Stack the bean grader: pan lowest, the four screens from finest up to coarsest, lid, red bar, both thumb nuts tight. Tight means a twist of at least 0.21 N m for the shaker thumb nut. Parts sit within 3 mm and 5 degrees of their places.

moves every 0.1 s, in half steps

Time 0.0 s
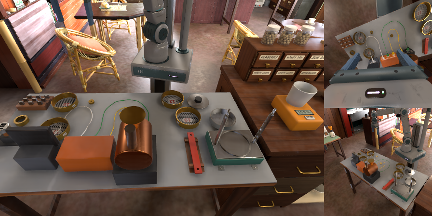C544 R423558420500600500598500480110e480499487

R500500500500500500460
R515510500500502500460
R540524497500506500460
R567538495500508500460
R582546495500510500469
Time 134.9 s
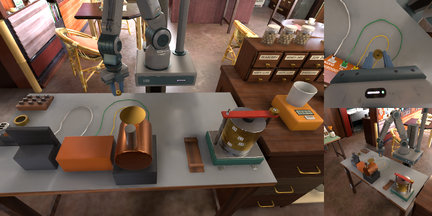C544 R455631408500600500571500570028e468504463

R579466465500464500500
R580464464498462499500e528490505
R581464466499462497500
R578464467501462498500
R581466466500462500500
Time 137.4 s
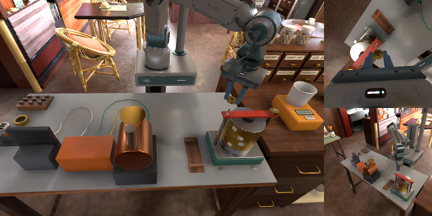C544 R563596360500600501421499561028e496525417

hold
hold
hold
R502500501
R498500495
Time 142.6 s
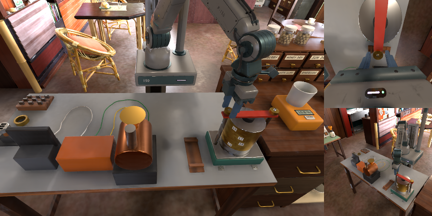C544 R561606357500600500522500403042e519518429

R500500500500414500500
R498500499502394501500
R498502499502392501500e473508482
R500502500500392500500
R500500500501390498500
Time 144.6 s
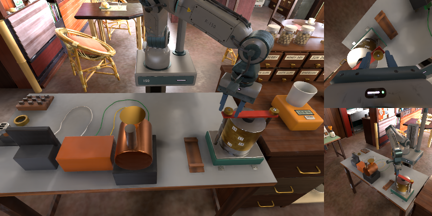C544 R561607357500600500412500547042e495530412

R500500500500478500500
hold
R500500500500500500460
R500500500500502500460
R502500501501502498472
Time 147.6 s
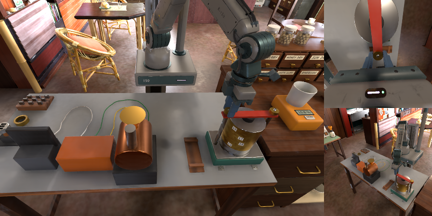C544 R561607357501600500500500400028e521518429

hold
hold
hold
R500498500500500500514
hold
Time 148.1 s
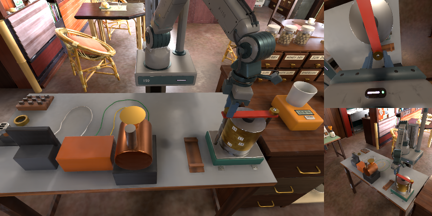C544 R562607357501600500490500401041e521518430

hold
hold
R498502499502476501500
R498500499502434501500e481504488
R498500499500404500500
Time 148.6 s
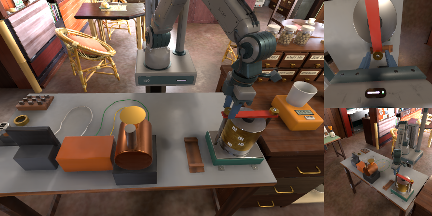C544 R562607357500600500513500401042e520518428

R500500500500396500500
R501500503500394500500
R500500500500394500500
R498500499501394498500
R498500499501396498500
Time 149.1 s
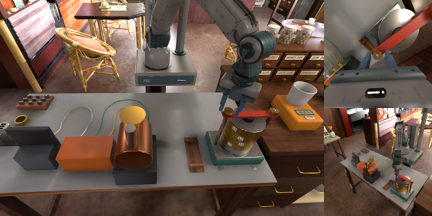C544 R561607357500600500590500457042e514519425

R500500500500396500500e474508485
R500500500500394500500
R498500499500394500500
R500500500502394501500
R499500502502394501500
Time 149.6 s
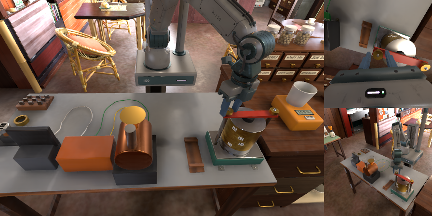C544 R561607357500600500585500552042e508521421

R500500500500396500500
R500500500500396500500e473512482
R500500500500394500500
R498500499501394498500
R500500500501394498500
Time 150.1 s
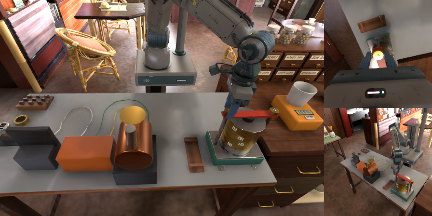C544 R561607357500600500503500600042e501524417

R500500500500394500500
R500500500500396500500
R500500500500396500500e476524479
R500500500500394500500
R498500499500418500500
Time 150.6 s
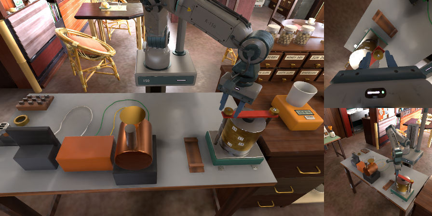C544 R561607357500600500418500557042e495530412

R500500500500462500500
R502500501500490500500
hold
R500500500500500500460
R499500502500502500460
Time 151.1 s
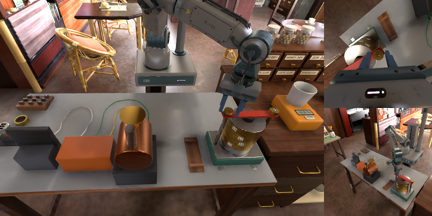C544 R561607357500600500409500541033e494531411

R499500502500502500467
hold
R502500501500524500500
R500500500500566500500
R502500501500596500500
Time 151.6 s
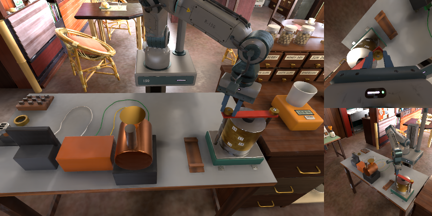C544 R561607357500600500421500561029e495529413

R502500501500606500500
R502500501500606500500e520484515
R503500499500606500500
R503500499500606500500
R503500499499606502500
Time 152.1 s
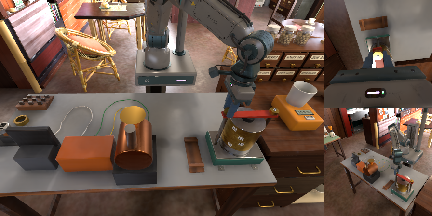C544 R561607357500600500509500600029e501524417

R503500499499606502500
R503500499500606500500
R503500499498606499500e520490515
R501500498497606501500
R501500498499606502500
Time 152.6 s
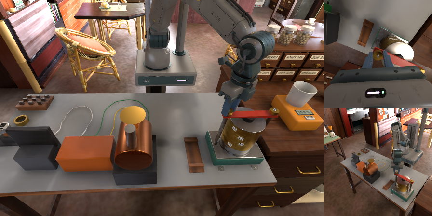C544 R561607357500600501589500547029e508521422

R501500498499608502500
R501500498497608501500
R501500498497606501500
R501500498499606502500
R501498498499606502500e519496508
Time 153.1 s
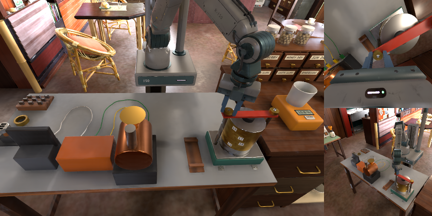C544 R561607357501600500587500450029e515519426

R501498498499606502500
R501498498499606502500
R501498498499606502500
R501498498499606502500
R500498500500582500500
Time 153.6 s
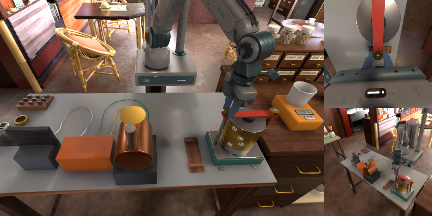C544 R561607357500600500505500400029e520518429

R500498500500540500500
hold
hold
R500498500500500500513
hold
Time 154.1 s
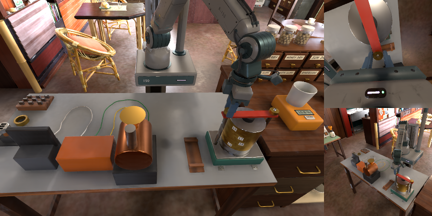C544 R562607357500600500487500401041e521518430

hold
hold
R498500499500492500500
R498500499500456500500
R500500500502416501500
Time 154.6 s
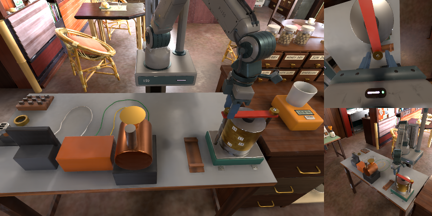C544 R561607357500600500493500400042e520518429

R500500500502398501500
R500502500500394500500
R499500502501394498500e471504486
R499500502501394498500
R498500499500394500500
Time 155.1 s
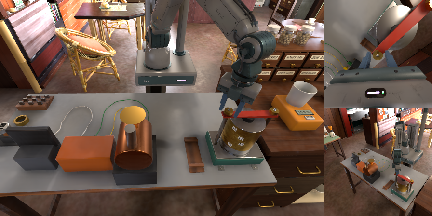C544 R561607357500600500584500445042e514519426

R500500500500392500500
R500500500500394500500
R498500499500394500500
R500500500502394501500
R500500500502394501500e473512480
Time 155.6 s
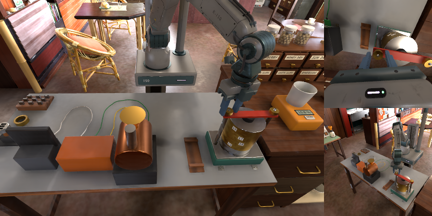C544 R561607357500600500591500542042e509521422

R500500500501394498500
R498500499501394498500
R500500500500394500500
R502500501500394500500
R500500500500394500500
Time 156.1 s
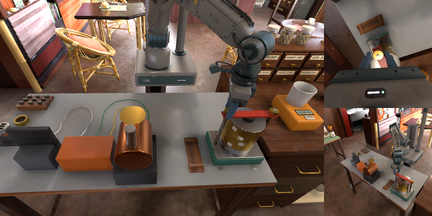C544 R562607357500600500514500599042e502524418

R498500499500394500500e473520480
R500500500502394501500
R500500500502394501500
R500500500501394498500
R500500500501400498500
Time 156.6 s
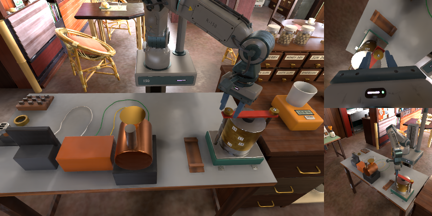C544 R562607357500600500424500565042e496529413

R499500502500438500500
R500500500500478500500
hold
R500500500500500500460
R500500500500502500460
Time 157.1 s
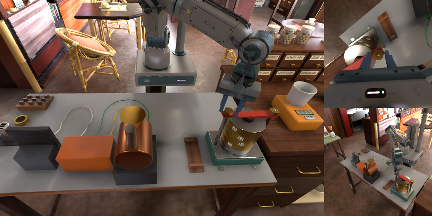C544 R561607357500600500409500541029e494531412

R502500501500502500471
hold
R502500501500506500500
R502500501500544500500e505494504
R502500501498584499500
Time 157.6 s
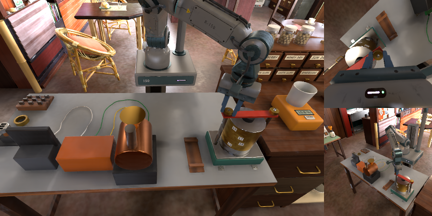C544 R561607357500600500416500554028e495530412

R502500501498604499500
R502500501500608500500
R502500501500606500500
R503500499499606502500e522486515
R503500499499608502500
